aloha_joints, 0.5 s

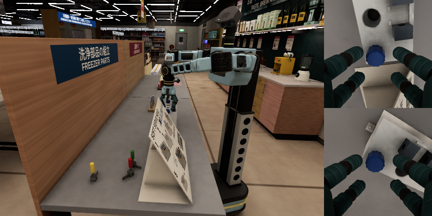R joints 90 30 -98 102 -92 82 151, 443 -68 1003, 0 0 -100, -20 98 0, 35, tips 19 -26 131, 19 25 131, -19 24 131, -19 -25 131. L joints 96 32 -106 92 -86 77 -147, 496 117 1000, 0 0 -100, -90 44 0, 34, tips 18 25 131, 19 -25 131, -19 -25 131, -19 25 131. Torso joints 780. Base. Camera 806 1121 1375, -25 -91 -34, -97 26 2
[1.677, 0.559, -1.848, 1.613, -1.493, 1.344, -2.560, 0.31, 0.018, 0.025, 0.131, 0.019, -0.025, 0.131, -0.019, -0.025, 0.131, -0.019, 0.025, 0.131, 1.575, 0.520, -1.710, 1.787, -1.602, 1.430, 2.640, 0.31, 0.019, -0.026, 0.131, 0.019, 0.025, 0.131, -0.019, 0.024, 0.131, -0.019, -0.025, 0.131, 0.780, 0.000, 0.000, 0.000]

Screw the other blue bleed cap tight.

[1.700, 0.596, -1.894, 1.650, -1.485, 1.312, -1.799, 0.31, 0.018, 0.025, 0.131, 0.019, -0.025, 0.131, -0.019, -0.026, 0.131, -0.019, 0.025, 0.131, 1.560, 0.470, -1.713, 1.728, -1.604, 1.424, 1.768, 0.31, 0.019, -0.025, 0.131, 0.019, 0.026, 0.131, -0.019, 0.025, 0.131, -0.019, -0.025, 0.131, 0.780, 0.000, 0.000, 0.000]
